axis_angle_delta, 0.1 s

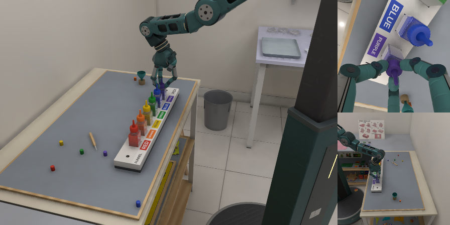R 479 257 112, 9 8 -99, 66 74 12, 21, tips 0 -18 151, 17 10 152, -16 9 151. Base. Camera -580 731 706, 76 -36 -54, -43 -90 -1

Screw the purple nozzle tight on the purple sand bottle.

position: 0.0 0.1 0.1; rotation: 0.01 0.02 -1.00 28.5; gripper: 0.6; thumb: 0.0 2.3 -1.3; index: -2.9 -1.7 -2.1; middle: 2.8 -1.6 -1.9
base: 0.0 0.0 0.0
